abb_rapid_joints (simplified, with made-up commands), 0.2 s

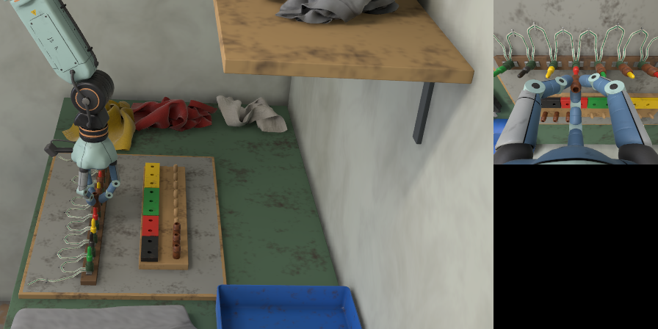R joints 11 31 111 2 32 -72, 448 -91 910, 1 0 -100, 51 86 0, 11, tips 0 -13 146, 12 7 146, -11 6 145. Torso joints 306. Base. Camera 556 -1575 1861, 13 86 -50, 99 -10 8
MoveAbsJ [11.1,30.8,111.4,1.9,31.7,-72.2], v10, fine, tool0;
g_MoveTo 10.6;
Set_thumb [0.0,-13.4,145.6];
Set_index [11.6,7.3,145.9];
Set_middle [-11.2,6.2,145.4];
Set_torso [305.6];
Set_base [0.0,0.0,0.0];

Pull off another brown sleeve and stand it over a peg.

MoveAbsJ [10.6,31.8,107.3,1.7,34.9,-71.4], v100, fine, tool0;
g_MoveTo 0.0;
Set_thumb [0.0,1.8,137.6];
Set_index [-7.4,-5.6,132.9];
Set_middle [6.7,-3.8,133.4];
